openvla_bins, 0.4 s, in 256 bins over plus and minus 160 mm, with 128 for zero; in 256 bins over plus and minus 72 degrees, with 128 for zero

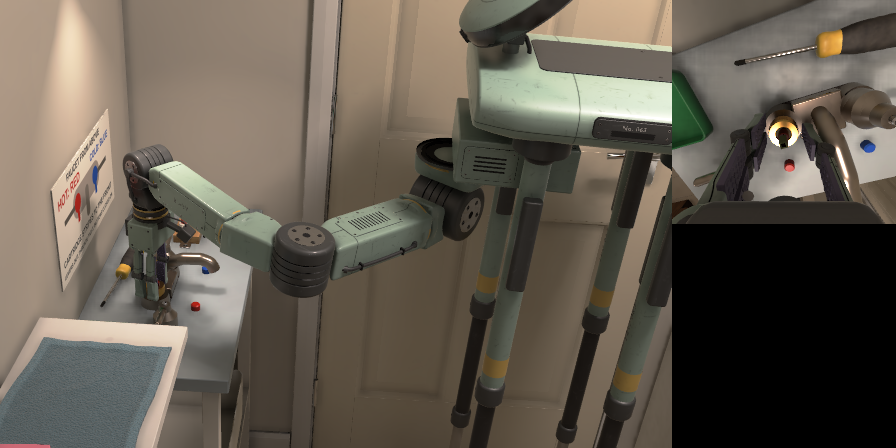R -348 111 1610, -6 87 49, 32 -45 83, 45. Camera 954, 6 -87 -49

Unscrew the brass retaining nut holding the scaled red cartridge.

128 128 128 128 128 128 50
